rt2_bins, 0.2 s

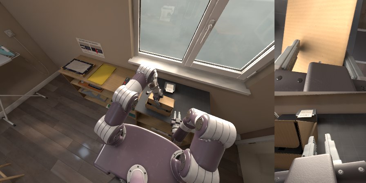R 439 -175 120, 99 9 -14, 11 -98 14, 23. L 501 -4 130, 8 -41 -91, -99 4 -10, 88. Base. Head 23 54. Camera 9 27 896, 54 23 -81, 39 -92 0

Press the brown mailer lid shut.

0 141 124 134 105 128 146 180 124 129 121 128 117 128 0 128 128 128 128 128
